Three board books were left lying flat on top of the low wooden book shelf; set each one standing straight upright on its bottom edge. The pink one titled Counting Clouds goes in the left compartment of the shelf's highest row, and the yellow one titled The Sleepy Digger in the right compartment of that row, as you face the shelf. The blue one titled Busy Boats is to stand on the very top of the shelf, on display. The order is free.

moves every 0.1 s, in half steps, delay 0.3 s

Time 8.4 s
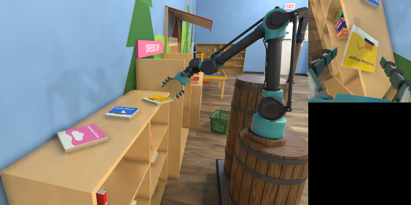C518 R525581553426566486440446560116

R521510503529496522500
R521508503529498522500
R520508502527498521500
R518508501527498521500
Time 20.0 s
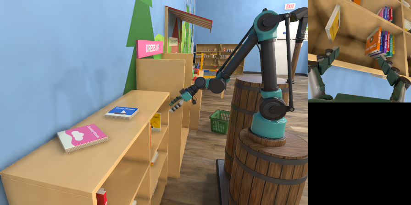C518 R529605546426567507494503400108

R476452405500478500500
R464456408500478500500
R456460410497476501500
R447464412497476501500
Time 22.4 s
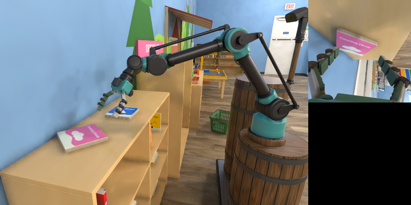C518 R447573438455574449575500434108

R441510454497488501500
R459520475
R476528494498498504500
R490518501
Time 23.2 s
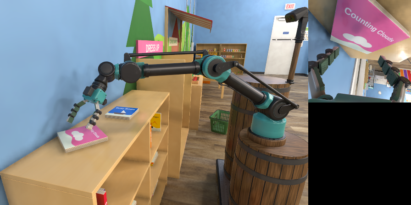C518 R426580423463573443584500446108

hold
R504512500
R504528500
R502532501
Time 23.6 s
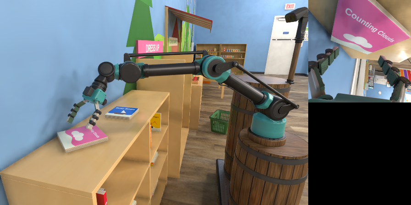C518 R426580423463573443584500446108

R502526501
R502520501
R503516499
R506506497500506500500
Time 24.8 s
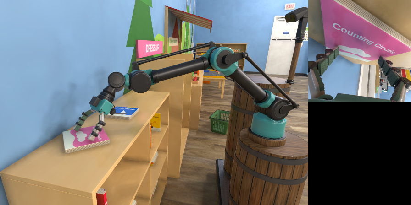C518 R431589420451573453570500428109

R532502479499534497500
R532502479498534499500
R532502479500534500500
R532502479500534500500
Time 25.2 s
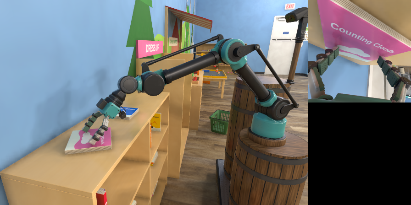C518 R437589415440573468548500412109

R532502479499534497500
R532502479499536497500
R532502479500536500500
R534502480500536500500
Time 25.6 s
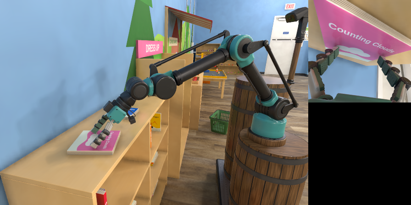C518 R443589412434573482527501404109

R533502481498536499500
R531502480500536500500
R531502480500536500500
R531502480500534500500
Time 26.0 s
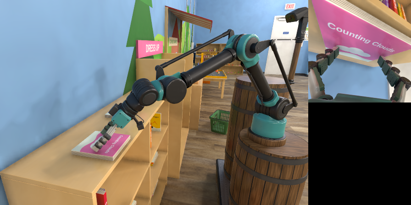C518 R451589407432573502497500400109

R530502482500532500500
R526502485500528500500
R523502487498524499500
R519502490498520499500
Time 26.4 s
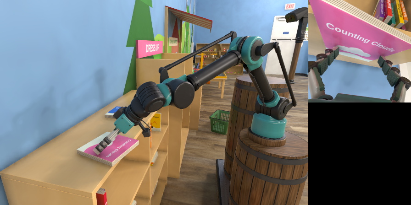C518 R457589403434573519472500404109

R516502491500516500500
hold
R503502499
hold
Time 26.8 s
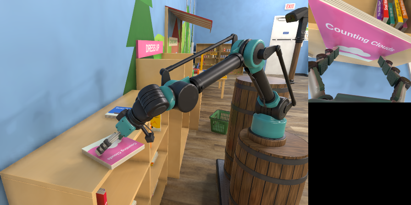C518 R461589400438573529458500409109

hold
R505478498500500500507
R510456499504496500500
R519456499512490504500
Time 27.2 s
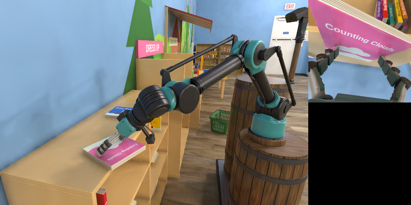C518 R462589400439573531455500411109

R528468495519482508500
R536474492525478509500
R538476493527476510500
R537480495527476510500
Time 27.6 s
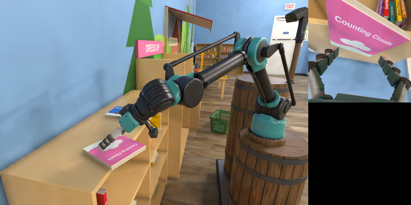C518 R464582399436570532460505408113

R539484496527476510500
R537486495527476508500
R537486495527476508500
R537488495527476510500
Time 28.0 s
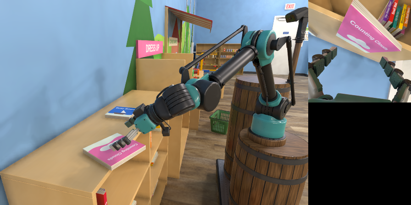C518 R471578397427560532475520405116

R535492498527476510500
R532496499527476510500
R530498500527478510500
R528502504527478508500
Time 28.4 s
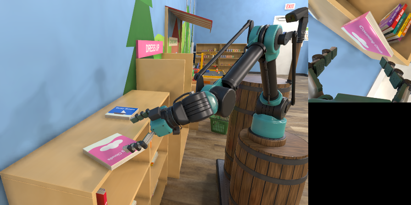C518 R480576396416547528493541409116

R525506504529478509500
R521508507528478511500
R520510509527478510500
R519514510527478508500
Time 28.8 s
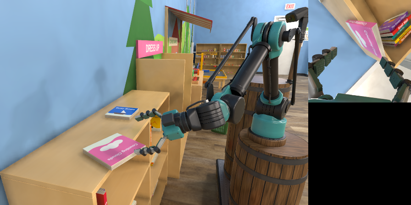C518 R486577396409535521505560420116

R518514510529478509500
R515514510528478511500
R513516514528478511500
R510518515528478511500
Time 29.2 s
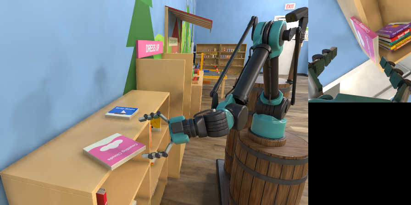C518 R489580397404526513512574434116

R508516514528480511500
R507516513528480511500
R505516516528480511500
R500516516528480511500
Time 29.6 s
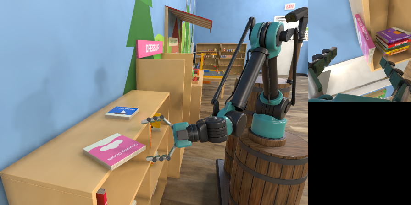C518 R492585400401515499514590458116

R498516512527480513500
R493514512527482513500
R488512509524484511500
R478510504519486510500
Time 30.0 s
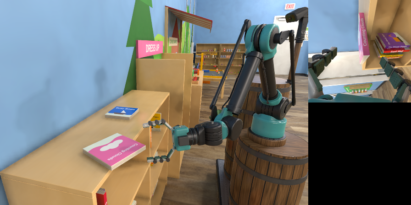C518 R492589403401508487511598481116

R469506499513490509500
R466500495505494507500
R467496494500498504500
R481496497
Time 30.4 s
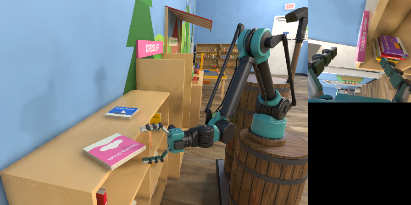C518 R489593404403503477504600498116

R496496498499500502500
hold
hold
R502496501500500500460
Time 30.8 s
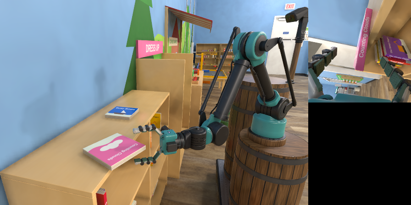C518 R482593403403500475500600500116

R502496501500500500460
R504496502500500500460
hold
R502496501500500500460
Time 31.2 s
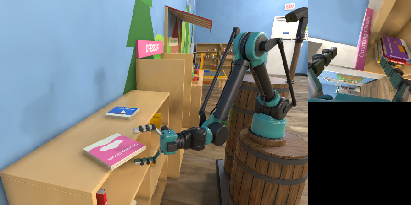C518 R482593403403500475500600500116

R502496501500500500460
R502496501500500500460
R502496501500500500460
R502496501500500500460
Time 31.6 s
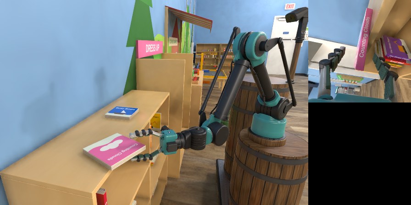C518 R482593403403500475500600500076

R502496501499500502460
R502496501499500502460
R502496501500500500470
hold
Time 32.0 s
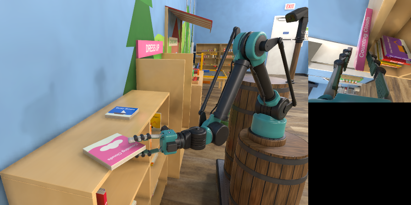C518 R482593403403500475500600500037

hold
hold
hold
R506478501
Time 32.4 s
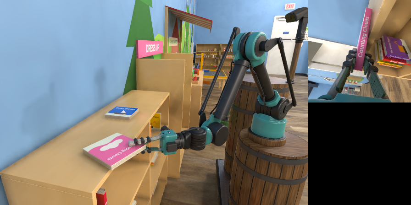C518 R482593403403500475500600500017

R512460499498500499500
R532456495494502499500
R555460491487506500500
R577464487479508497500
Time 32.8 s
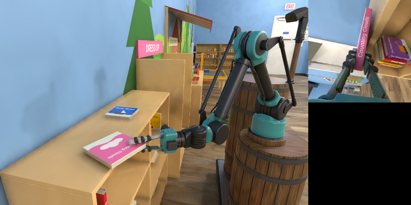C518 R482592403403500475500600500017

R593470484475510496500
R599480485472510494500
R599488485470512493500
R591498488468512492500
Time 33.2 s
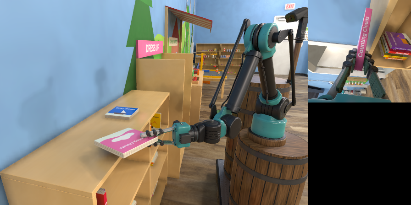C518 R496583400402501479504599488017

R580508491468512492500
R563520498469514490500
R545532501470516488500
R525542504471516487500
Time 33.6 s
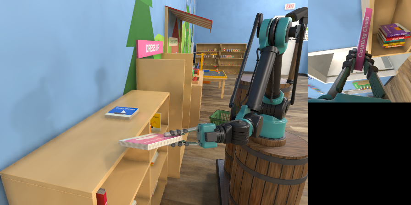C518 R517582398401504488508593465017

R507550508471516487500
R490554515473516487500
R477556517474518486500
R469558520472518485500
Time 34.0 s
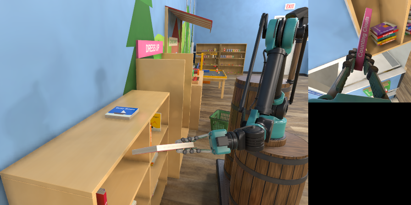C518 R525591398401512499511582443017

R464558519474518486500
R460556524473518487500
R454554525473518487500
R451548523474518488500
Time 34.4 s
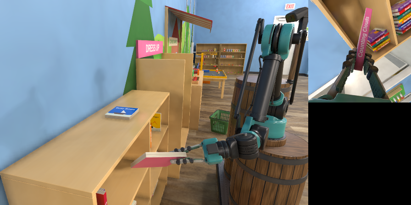C518 R519604402403523508510566426017

R449542522476518489500
R455530521480514491500
R465518518483510493500
R483508511490506497500
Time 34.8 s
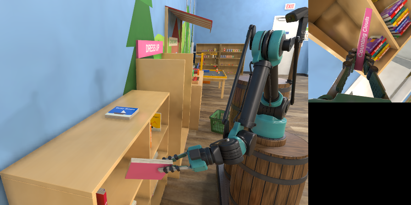C518 R508617407408535515504549413017

R496498503497502501500
hold
hold
R485502508494506499500
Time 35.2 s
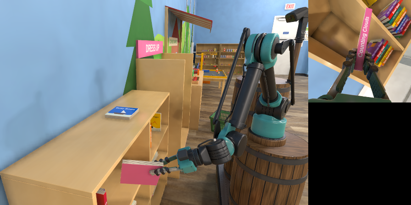C518 R502622410411541518500540408017

R467510514486510497500
R452514522481512497500
R444512524478516495500
R437510527476518494500
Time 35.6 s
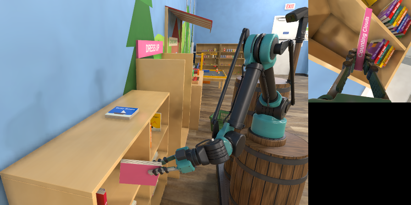C518 R499622411412543519498537407017

R435508528475518496500
R436506526477516497500
R441506525479514497500
R445504522480512498500
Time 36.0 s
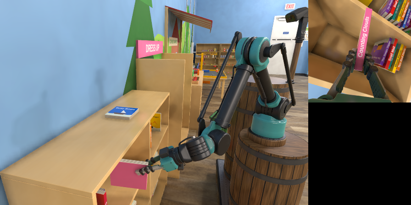C518 R488626415416550521489523403017

R450504521483512498500
R456506517488510498500
R463512514491506500500
R472514510
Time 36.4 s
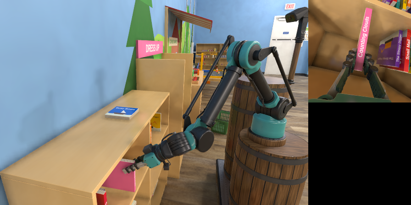C518 R472629421421557522477505403017

R483516507
R493516505
R499512502
R502504501
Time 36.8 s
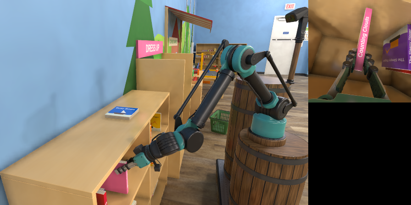C518 R464632424422559522473500404017

hold
hold
R502504501501500498533
hold
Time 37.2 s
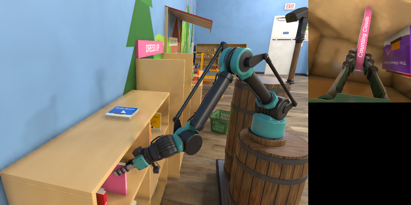C518 R463634424422559522473500404017

hold
hold
hold
hold
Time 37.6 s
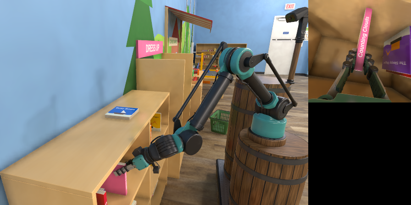C518 R463634424422559522473500404017

hold
hold
hold
hold
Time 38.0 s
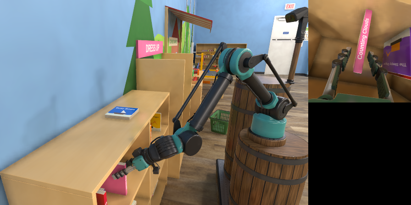C518 R463636424422559522473500404050

hold
hold
R522484496499500502532
R544470490
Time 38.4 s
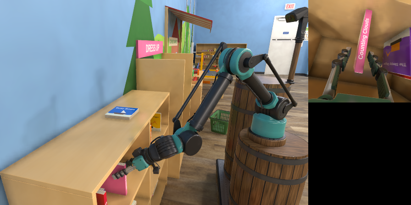C518 R463636424422559522473501404050

R560456485498500499500
R567444486499500497500
R569432499500498496500
R569422515499498493500
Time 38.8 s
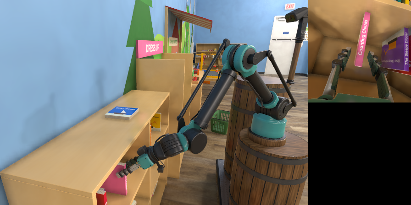C518 R470632423422559522473500404052

R567416527499500493500
R560416537499500493500
R552416546500498491500
R544416553500498491500
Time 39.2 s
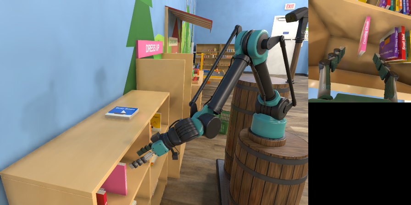C518 R483619423424562521474500403082

R533418561499498493500
R516420570499498493500
R494428579499498493500
R476438582498498495500
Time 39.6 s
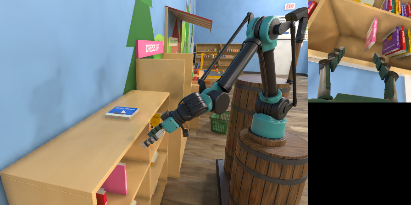C518 R495598434429567519476502403082

R460448585498498495500
R452456585498498495500
R444462583497496496500
R440466581499496497500
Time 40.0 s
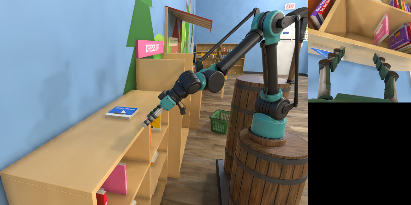C518 R493584451433572517478502403082

R437470582499496497500
R436474581499496497500
R434480580499496497500
R434484576499496497500
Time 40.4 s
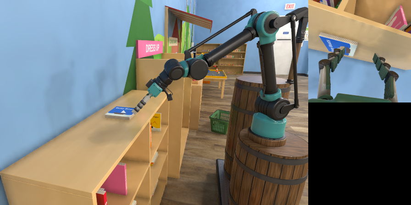C518 R480576469435575514481502402082

R440492570498498499500
R449502556498498499500
R465516536
R480526516
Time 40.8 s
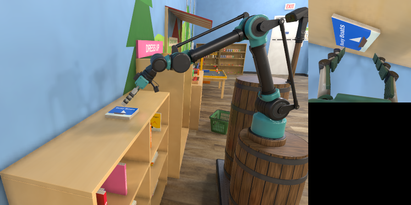C518 R465573487438577511484501401082

R491518504
hold
hold
R504496500
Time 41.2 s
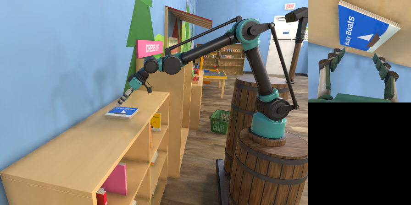C518 R457578494438578510485500401082

hold
hold
R502512501
R502528501
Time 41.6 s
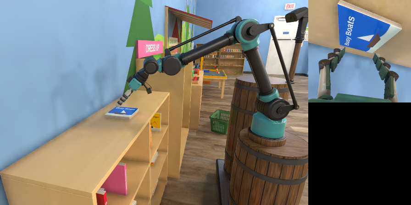C518 R457578494438578510485500401082

R502532501
R502528501
R502522501
R506516501
